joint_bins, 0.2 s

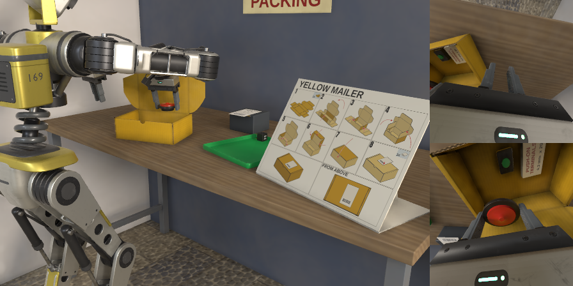R joints 80 37 -82 110 70 -87 61, 459 -111 116, 26 5 -97, -18 98 0, 73. L joints 91 49 -90 132 80 -85 68, 358 139 139, 20 -6 -98, 27 96 0, 26. Torso joints 386. Base. Camera -771 -1086 438, 81 51 -29, 53 -85 -1

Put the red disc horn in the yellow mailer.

125 128 126 127 124 131 128 158 128 128 128 128 128 128 128 61 128 128 128 128
